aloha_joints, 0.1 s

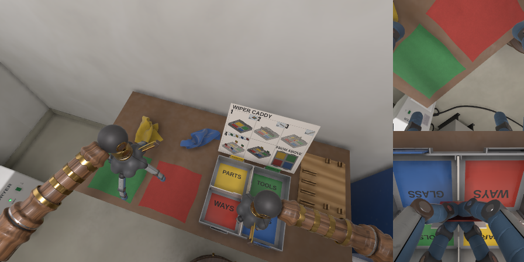R joints 24 57 -103 108 54 -89 43, 488 58 149, 1 0 -100, 70 71 1, 2, tips 0 -11 177, 10 -1 177, -1 11 178, -10 1 178. L joints 95 69 -97 117 68 -94 114, 486 537 278, 0 0 -100, 2 -100 0, 195, tips 0 110 179, 110 0 179, 0 -110 179, -110 0 179. Torso joints 589. Base. Camera 315 229 1090, 45 15 -88, 32 -95 0
[1.653, 1.202, -1.689, 2.044, 1.184, -1.641, 1.987, 1.00, 0.000, 0.110, 0.179, 0.110, 0.000, 0.179, 0.000, -0.110, 0.179, -0.110, 0.000, 0.179, 0.422, 0.992, -1.805, 1.881, 0.941, -1.551, 0.742, 0.01, 0.000, -0.011, 0.177, 0.010, -0.001, 0.177, -0.001, 0.011, 0.178, -0.010, 0.001, 0.178, 0.589, 0.000, 0.000, 0.000]

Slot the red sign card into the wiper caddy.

[1.653, 1.202, -1.689, 2.044, 1.184, -1.641, 1.987, 1.00, 0.000, 0.110, 0.179, 0.110, 0.000, 0.179, 0.000, -0.110, 0.179, -0.110, 0.000, 0.179, 0.358, 0.964, -1.791, 1.890, 0.921, -1.576, 0.804, 0.00, -0.001, 0.014, 0.159, -0.023, 0.008, 0.150, 0.000, -0.027, 0.146, 0.029, -0.005, 0.145, 0.589, 0.000, 0.000, 0.000]
